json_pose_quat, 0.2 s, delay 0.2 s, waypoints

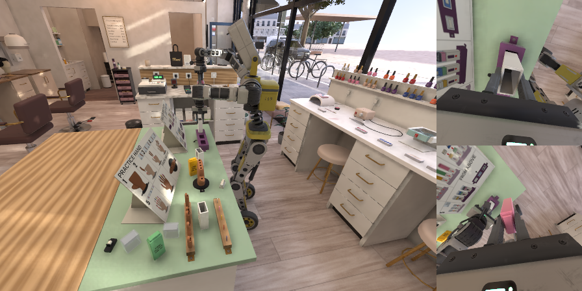R 420 -220 399, 0 0 -100, -25 -97 0, 23. L 405 -69 129, 0 0 -100, -96 -29 -1, 34. Base. Camera 139 1243 696, 8 -86 -51, -99 -10 2
{"right": {"position": [0.420, -0.220, 0.399], "rotation": [0.000, -0.992, 0.124, 0.000], "gripper": 0.023}, "left": {"position": [0.405, -0.069, 0.129], "rotation": [0.002, -0.803, 0.596, -0.001], "gripper": 0.034}, "base": [0.000, 0.000, 0.000]}

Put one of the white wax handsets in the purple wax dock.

{"right": {"position": [0.419, -0.221, 0.399], "rotation": [0.001, -0.993, 0.119, -0.001], "gripper": 0.000}, "left": {"position": [0.405, -0.071, 0.127], "rotation": [-0.001, -0.801, 0.599, 0.001], "gripper": 0.023}}
